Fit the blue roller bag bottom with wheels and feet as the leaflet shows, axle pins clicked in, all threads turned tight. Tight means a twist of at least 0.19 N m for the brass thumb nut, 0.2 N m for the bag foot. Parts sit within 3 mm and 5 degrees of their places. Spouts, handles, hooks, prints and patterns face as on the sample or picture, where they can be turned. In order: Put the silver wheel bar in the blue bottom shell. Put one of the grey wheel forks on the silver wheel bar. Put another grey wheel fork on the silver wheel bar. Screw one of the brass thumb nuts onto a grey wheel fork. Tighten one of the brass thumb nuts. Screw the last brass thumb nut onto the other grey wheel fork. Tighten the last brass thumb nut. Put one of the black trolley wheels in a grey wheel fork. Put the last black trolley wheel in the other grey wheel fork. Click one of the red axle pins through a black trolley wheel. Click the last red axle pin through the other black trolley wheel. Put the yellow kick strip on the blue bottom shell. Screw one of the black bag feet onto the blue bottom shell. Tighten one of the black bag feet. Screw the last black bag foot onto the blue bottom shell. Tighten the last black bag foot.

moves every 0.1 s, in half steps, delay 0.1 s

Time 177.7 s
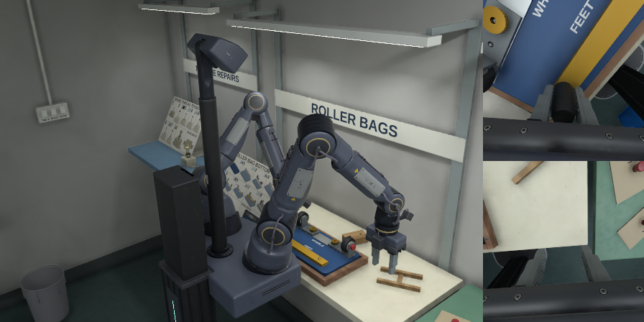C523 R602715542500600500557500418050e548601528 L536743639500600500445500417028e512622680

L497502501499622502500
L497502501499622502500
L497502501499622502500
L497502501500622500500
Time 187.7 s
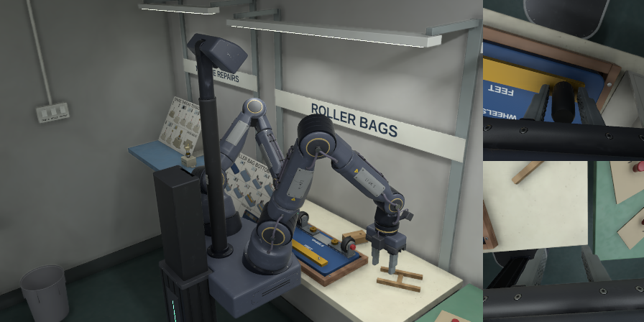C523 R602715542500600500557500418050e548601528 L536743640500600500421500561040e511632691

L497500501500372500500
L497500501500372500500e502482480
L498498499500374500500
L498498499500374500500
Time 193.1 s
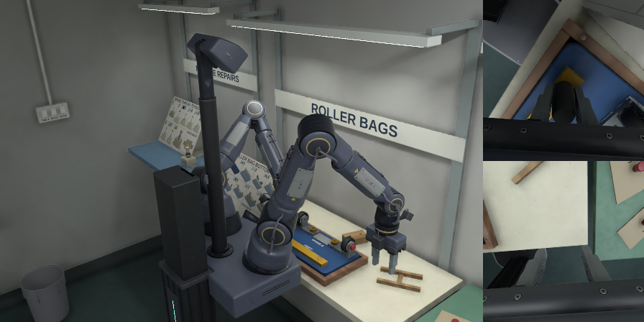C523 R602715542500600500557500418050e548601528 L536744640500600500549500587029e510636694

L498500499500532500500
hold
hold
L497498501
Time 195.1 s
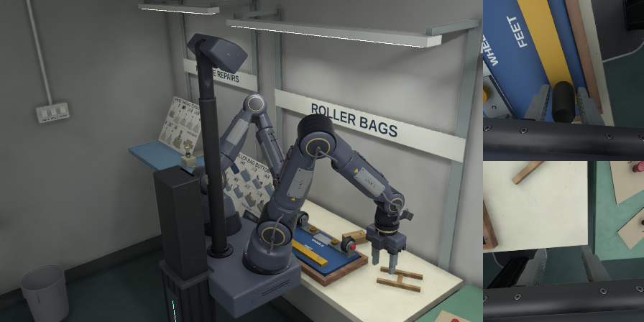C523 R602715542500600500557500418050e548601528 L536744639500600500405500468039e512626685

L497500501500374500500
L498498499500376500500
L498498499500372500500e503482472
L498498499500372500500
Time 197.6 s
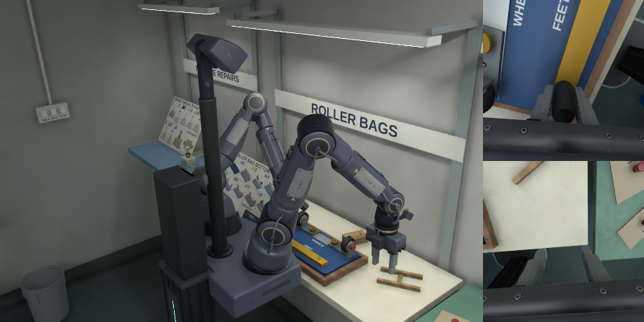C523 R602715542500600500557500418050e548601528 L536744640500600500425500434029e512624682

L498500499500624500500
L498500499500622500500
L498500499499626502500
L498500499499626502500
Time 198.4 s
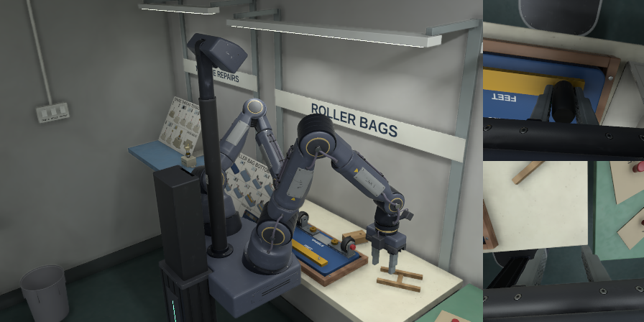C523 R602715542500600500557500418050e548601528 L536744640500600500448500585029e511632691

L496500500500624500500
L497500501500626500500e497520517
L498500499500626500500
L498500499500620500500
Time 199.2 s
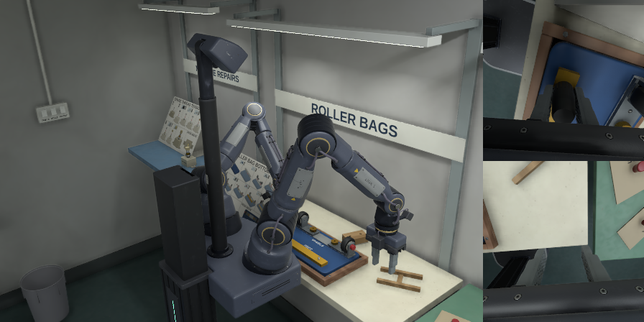C523 R602715542500600500557500418050e548601528 L536744640500600500568500573029e510637696

hold
L498500499500504500519
hold
hold
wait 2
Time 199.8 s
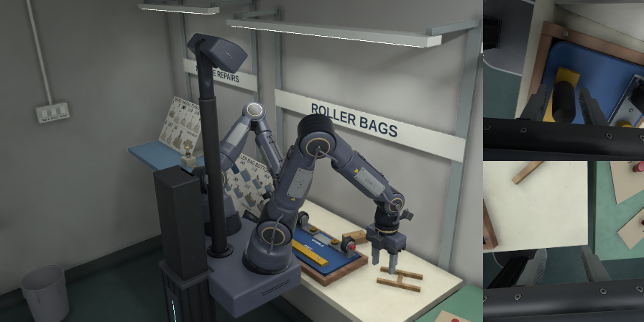C523 R602715542500600500557500418050e548601528 L536744639500600500569500573048e511637695

hold
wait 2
R510506527500480500526 L497476501500484500500
R522512557500458500500 L497450501500468500500e469468500
R532518582500438500500 L500422500500448500500
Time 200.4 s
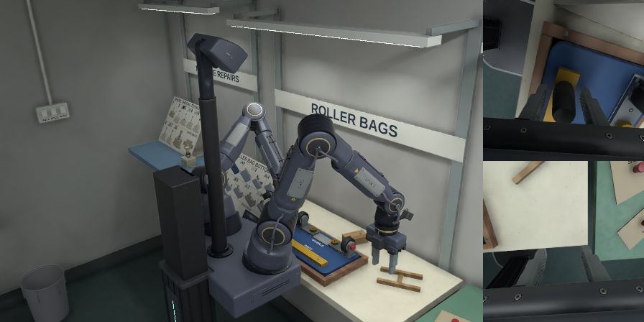C523 R602715544500600500560500420050e549601528 L536742639500600500567500574048e510636695

R534520591500432500500 L500410500500436500500
R535522593501428498500e574538505 L500398500500430500500
R537522597501426498500 L501392503500426500500
R537520594501428498500 L507394509500426500500
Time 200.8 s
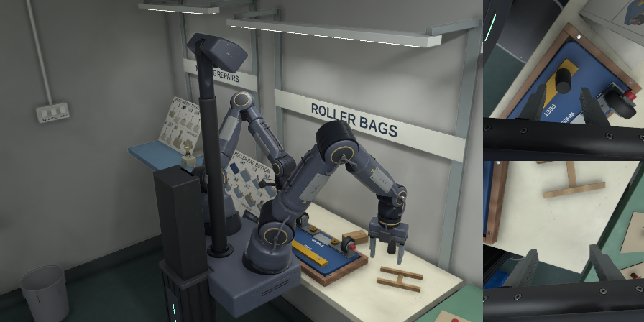C523 R610720561500600500590500456076e563607529 L536725640500600500531500595048e498623693

R537520594500430500500 L517398515500428500500
R537522597500428500500 L530400525500426500500
R538522595501428498500 L539408533500426500500
R537522594501428498500 L548418540500426500500
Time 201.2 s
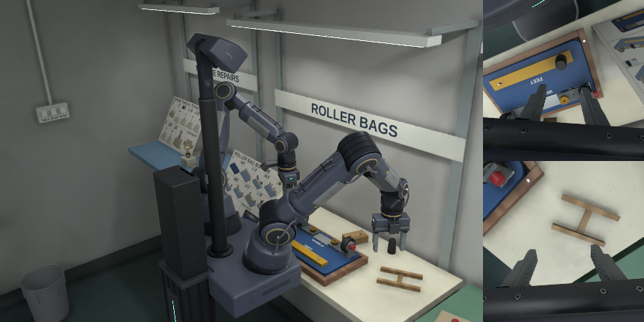C523 R618725581499600500600501506076e578617534 L540704642500600500479500598048e484612687

R537522594501428498500 L555422545500426500500
R537522594500428500500 L560424548500426500500
R538522593500430500500 L558426547500426500500
R535524593501430498500 L558428547502426501500
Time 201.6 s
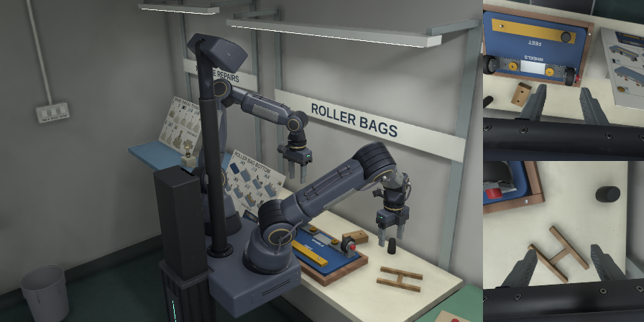C523 R626729600499600500584501554076e591629544 L551687651500600500433500574048e482609683

R534528588501432498500e542572558 L558430547502428501500
R526540569501442498500 L559426549500426500500
R516548540501460498500 L555430552500428500500
R505534519501480498500 L541430560503426499500
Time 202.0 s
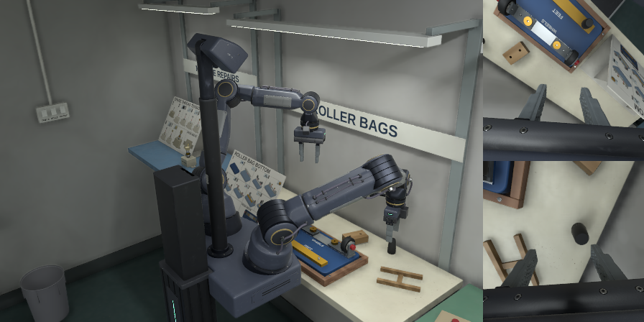C523 R633736618499600500551501586076e600643556 L564673661499600500405500530048e488609680

L523438567503428499500
L485456575501426498500
R498496499500500500500 L449480577500426500500
R498498499 L425500571500428500500
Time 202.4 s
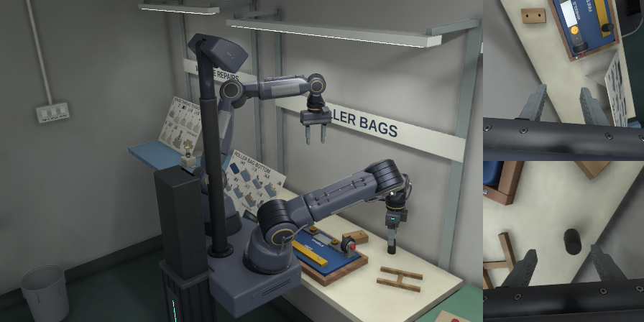C523 R634741620500600500543500591076e601646558 L569660675500600500402500478048e490609679

L415512563500428500500
L411518559500426500500
L409518558502424501500
L411518556502428501500
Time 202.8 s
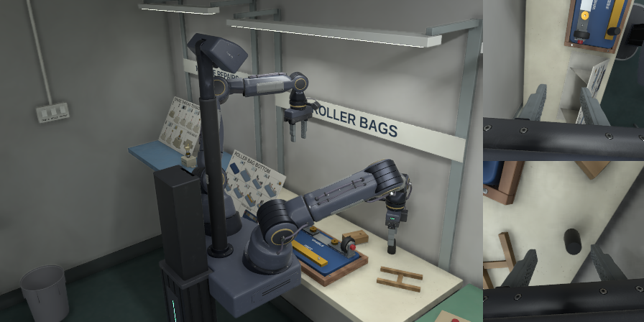C523 R634741620500600500542500591076e601647558 L553662688500600499426500432048e475604677

L409520558500426500500
L411520556500428500500
L412518554500428500500
L411522556500426500500
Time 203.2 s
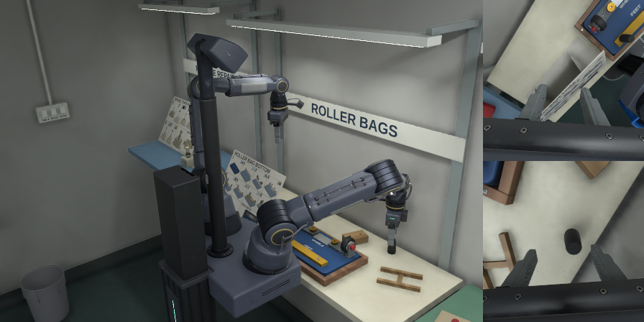C523 R634740620500600500542500591076e601647558 L535666700500600500470500405048e462601672

L414528554500428500500
L425546548499428502500
L437564539499428502500
L461572523502436501500
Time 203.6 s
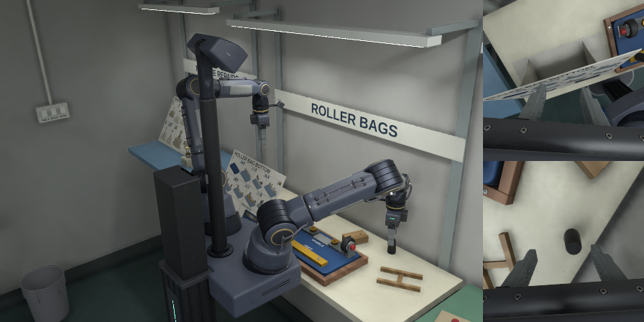C523 R634740620500600500542500591076e601647558 L518673711500600499522499402048e454599667

L479568511502446501500
L493544500502466501500
L497518498
hold
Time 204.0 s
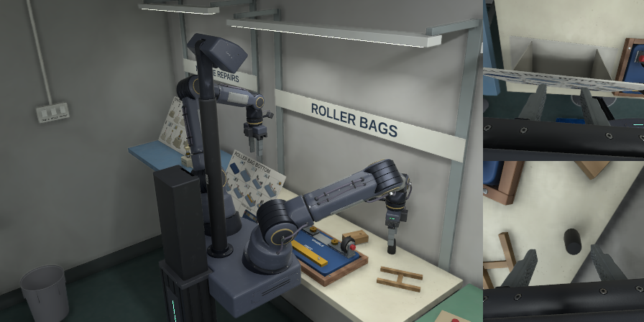C523 R634741620500600500542500591076e601647558 L512686715500600499557500418048e455600669

L498498499
hold
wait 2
L501498498
hold
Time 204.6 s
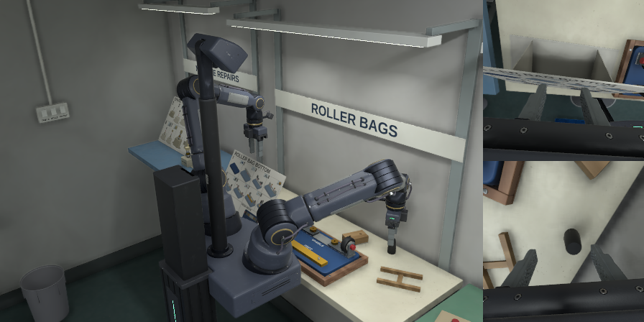C523 R634740620500600500542500591076e601647558 L512686715500600500557500418048e455600669

hold
hold
R497514498
R497530498
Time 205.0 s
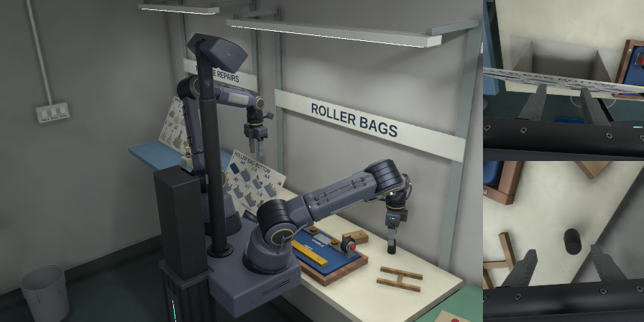C523 R634741620500600500542500591076e601647558 L513686715500600500557500418048e455600669

R497544498
R498548499
R499550497
R498548499
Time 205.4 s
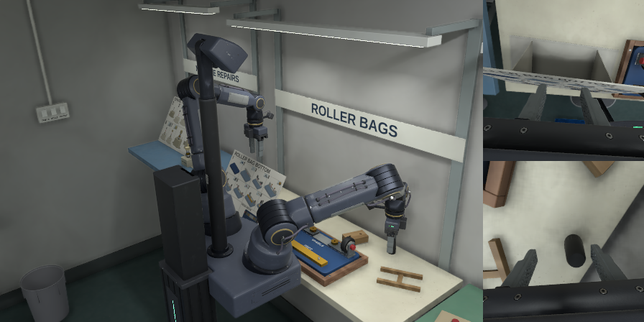C523 R634750620500600500542501591076e603651560 L513686715500600500557500418048e455600669

R498534499
R498518499
L497498498
hold
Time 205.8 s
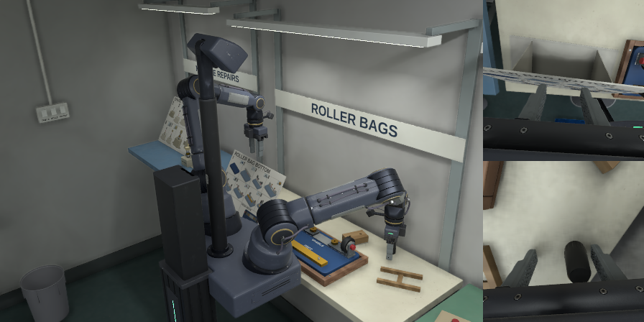C523 R634756620500600500542500591076e604655561 L513686715500600500557500418048e455600669

hold
R498498499501500498460
R498498499501500498460
R498498499500500500460
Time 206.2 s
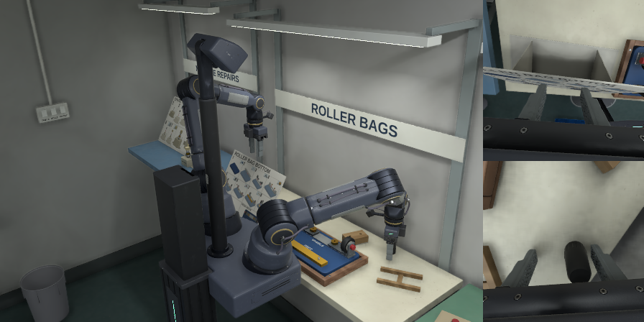C523 R634756620500600500542500591076e604655561 L512686715500600500557500418048e455600668

hold
R498498499500500500460
R498500499500500500469
hold
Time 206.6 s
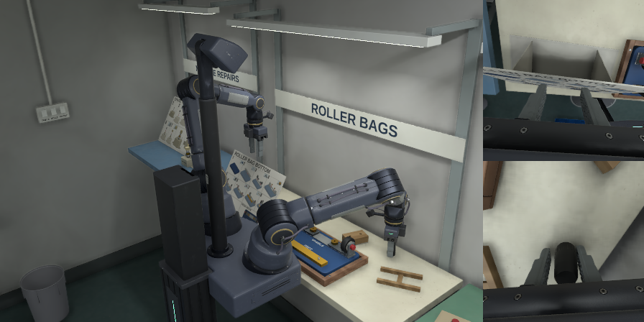C523 R634756620500600500542500591036e604655561 L512686715500600500557500418048e455600669

hold
hold
hold
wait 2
R497476498
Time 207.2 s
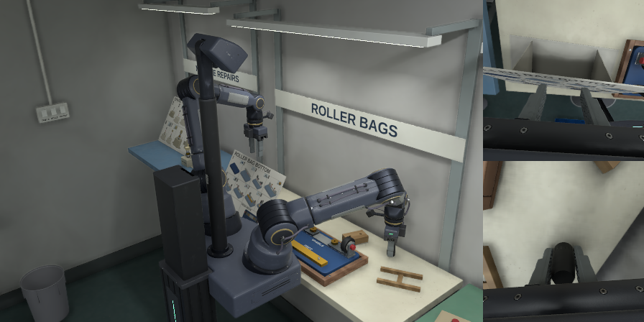C523 R634756620500600500542500591028e604655561 L512686715500600500557500418048e455600669

R493450496500496500500
R480428486500474500500
R466418475500452500500e484448453
R462410475500436500500
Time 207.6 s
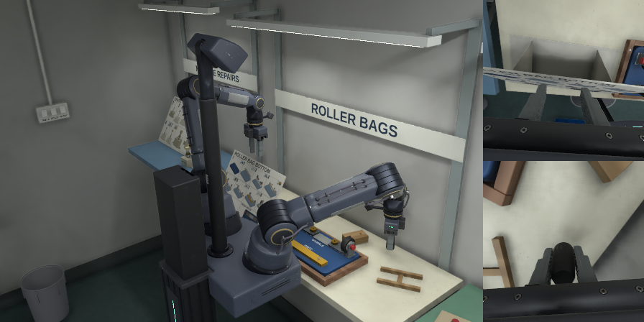C523 R631746619500600500532500595028e602649559 L512686715500600500557500418048e455600669

R464408483500430500500
R448416490500426500500
R428432487499426502500
R410456483499428502500
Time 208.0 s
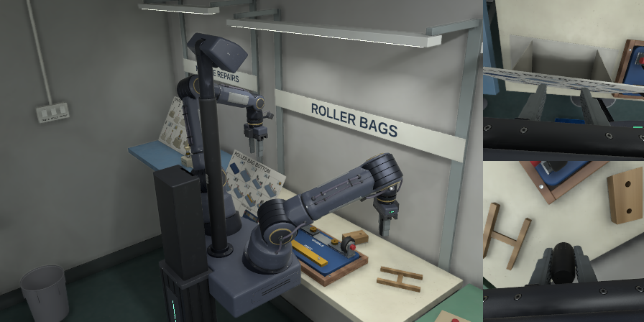C523 R622729615501600500482500598028e598638549 L512686715500600500557500418048e455600669

R403474479499428502500
R399484477500428500500e478476466
R399486474500428500500
R397492473501430503500
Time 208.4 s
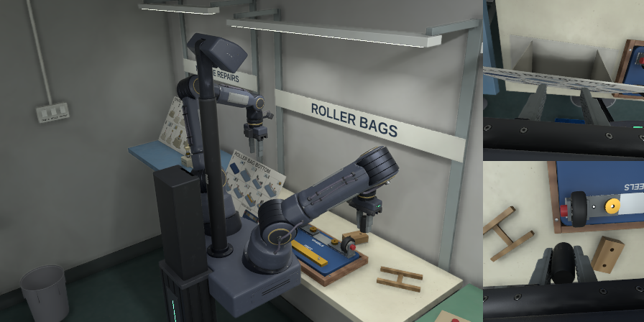C523 R602723611501600500436501577028e592630543 L512686715500600500557500418048e455600669

R400498473501430503500
R398506472500428500500
R400510473500428500500
R397516473499426502500e504504500
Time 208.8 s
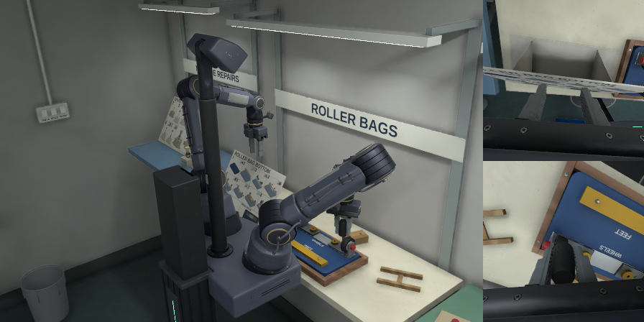C523 R582723606501600500407501536028e588626538 L512686715500600500557500418048e455600669

R405522476499432502500e513514510
R425536478500444500500
R450542486500462500500
R474532493501480503500
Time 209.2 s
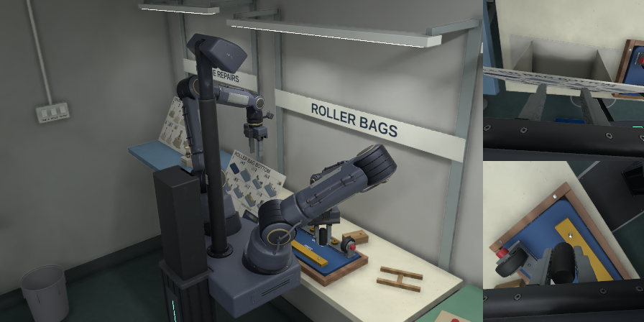C523 R564729601501600500400501492028e590628540 L512686715500600500557500418048e455600669

R490512497
hold
R498498499501500498500
hold
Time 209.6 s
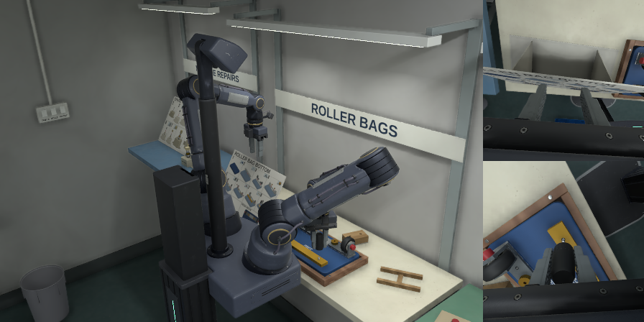C523 R562732601499600500401499487028e592631542 L512686715500600500557500418048e455600669

hold
R500522500
R498544499499500497500
R498546499
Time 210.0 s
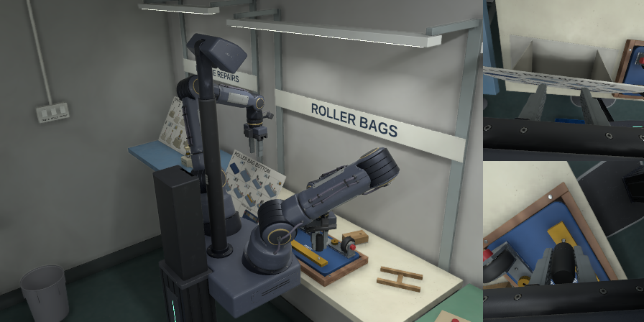C523 R562735601500600500401500486028e593631543 L512686715500600500557500418048e455600669

R498530499
R499520497
R499514497
R498512499
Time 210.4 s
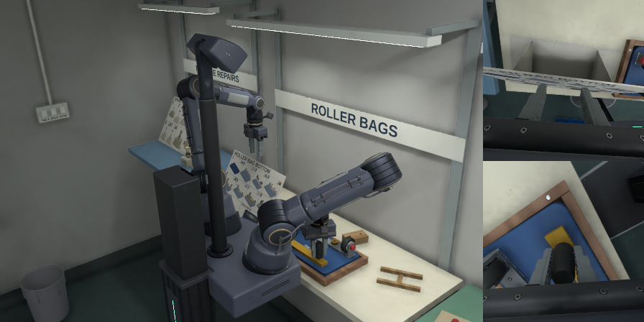C523 R562742601501600500401501486028e597637548 L512686715500600500557500418048e455600669

R500510500
hold
R500502500
hold
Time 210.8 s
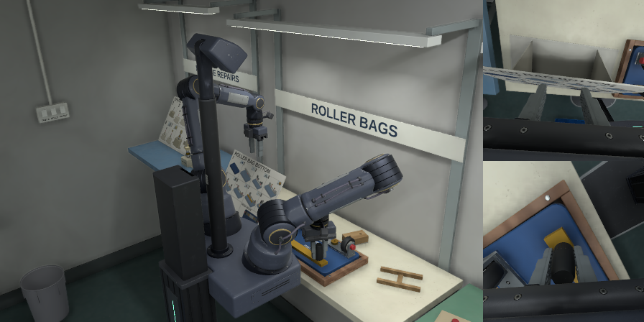C523 R562743601501600500401501486028e597638549 L512686715500600500557500418048e455600669

hold
R500502500500548500500e504506500
R500502500500596500500
R500502500500620500500
R500502500500622500500e500498504
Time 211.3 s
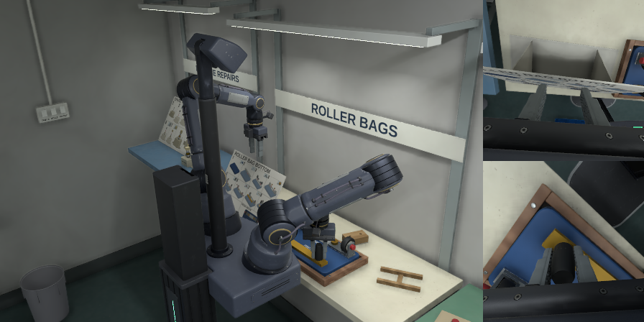C523 R562743601501600499404501527028e598638549 L512686715500600500557500418048e455600669

R500502500500622500500
R500502500500624500500
R500502500500622500500e498498503
R500502500500622500500
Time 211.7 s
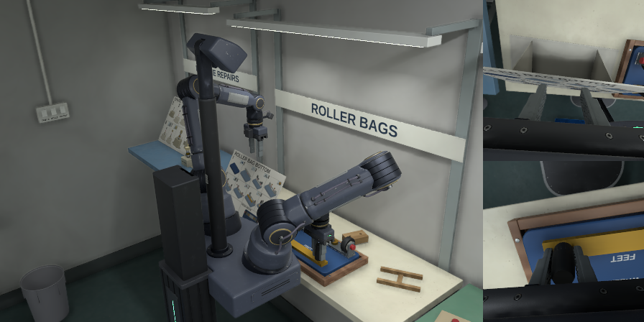C523 R562743601500600499458501591028e597637550 L512686715500600500557500418048e455600669

R500502500500624500500
R500502500500624500500e498496503
R500502500500626500500
R500502500500624500500
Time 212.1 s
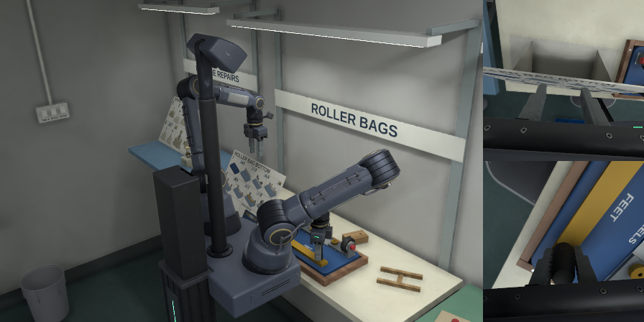C523 R562743601499600499540501592028e596635550 L512686715500600500557500418048e455600669

R501502498500624500500e495492504
R501502498500624500500
R501502498500622500500e498496503
R501502498500626500500
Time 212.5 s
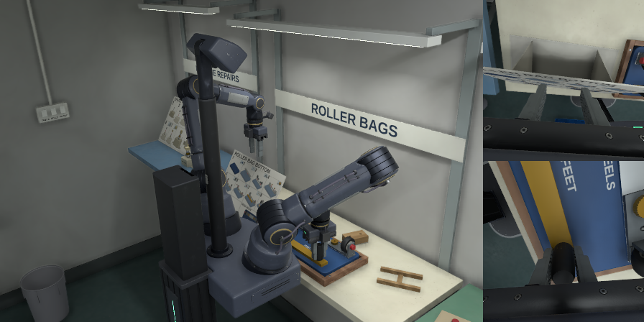C523 R562743601499600500596501530028e595634551 L512686715500600500557500418048e455600669

R501502498500624500500
R501502498500624500500e494494506
R501502498500624500500
R498502499500624500500
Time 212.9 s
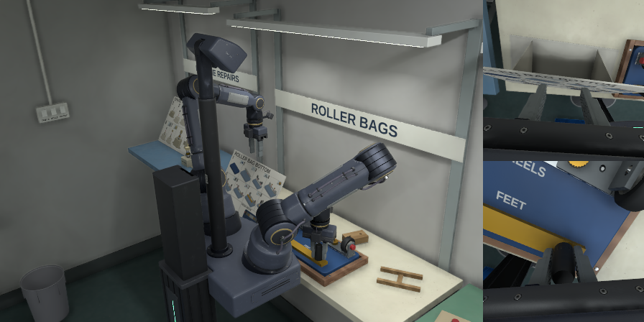C523 R562743601499600501584501446028e594631552 L512686715500600500557500418048e455600669

R498502499500622500500e496494507
R498502499500622500500
R498502499500622500500
R498502499500622500500e497492510
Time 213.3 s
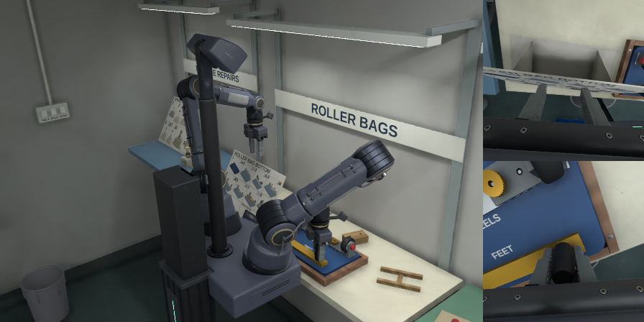C523 R563743601500600501515501401028e592630553 L512686715500600500557500418048e455600669

R498500499500622500500
R498500499500616500511
R498500499500576500500e499498506
R498500499500532500500
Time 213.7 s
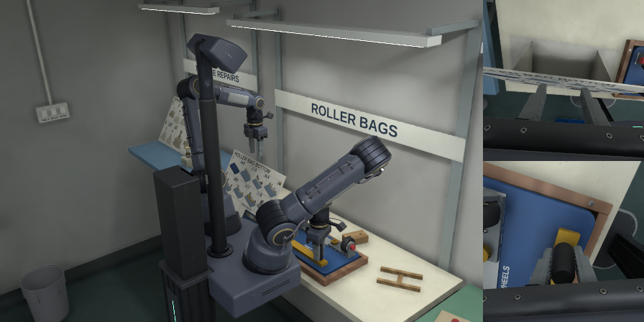C523 R563743601501600500438501421028e591627556 L512686715500600500557500418048e455600669

hold
hold
hold
R501500498500492500500
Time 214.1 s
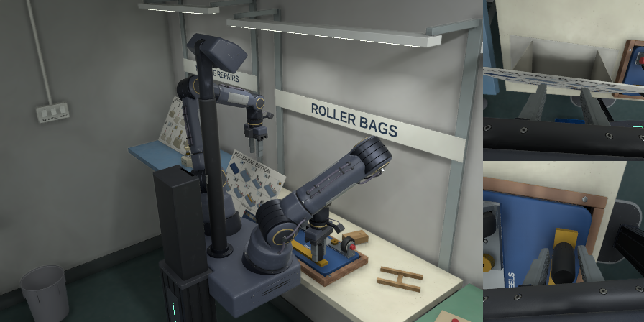C523 R562743601501600500434501425039e591628556 L512686715500600500557500418048e455600669

R501498498500452500500
R498496499499406502500
R498496499500378500500e508510491
R498498499500372500500
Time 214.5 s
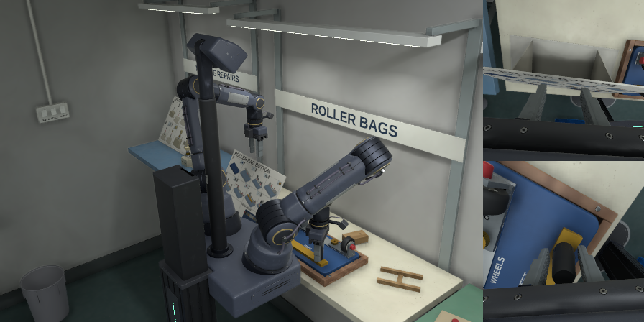C523 R563743601500600500471500404039e591628555 L512686715500600500557500418048e455600669

R499500497500374500500e510514492
R498500499498372499500
R498500499500374500500e508514491
R498498499500374500500
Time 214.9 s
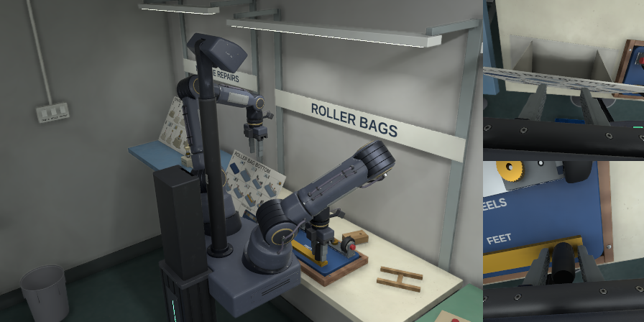C523 R563743601500600500556500417039e593630553 L512686715500600500557500418048e455600669

R499500497500374500500
R498498499501372498500e509512493
R498500499500372500500
R499500497500374500500
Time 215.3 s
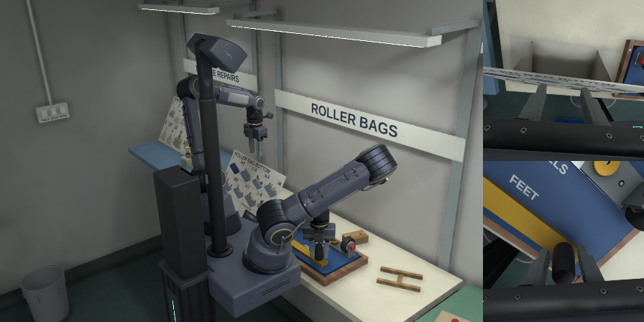C523 R562743601500600500600500492039e594632552 L512686715500600500557500418048e455600669

R500500500500374500500e506512494
R498498499500376500500
R498498499500376500500
R498498499500372500500e506510494
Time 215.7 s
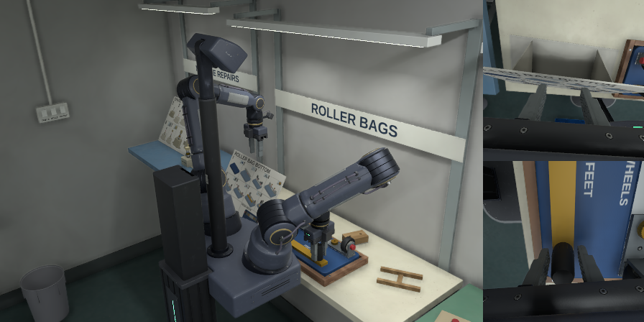C523 R563743601500600500570500572039e595634550 L512686715500600500557500418048e455600669

R498500499500374500500
R499500497500374500500
R499500497501374498500e506510494
R498500499502374501500
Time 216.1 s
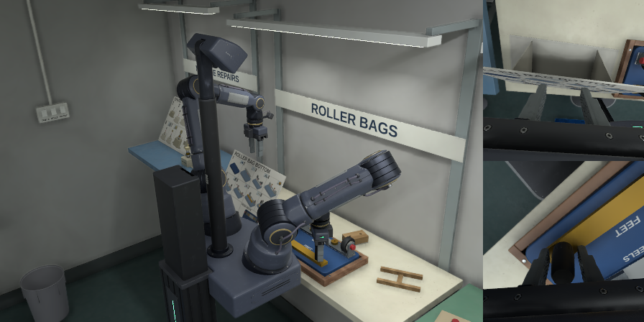C523 R563743601500600499488500599039e596636550 L512686715500600500557500418048e455600669

R498500499502374501500
R500498500500374500500e505508496
R498498499501372498500
R498500499500374500500e507514497
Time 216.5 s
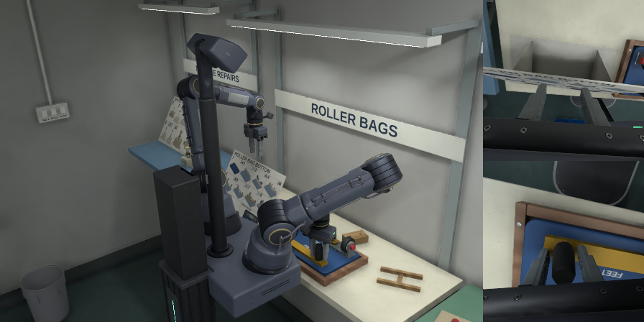C523 R563743601500600500415500553039e597638548 L512686715500600500557500418048e455600669

R499500497500374500500
R499498497500382500478
R499498497500422500500
hold
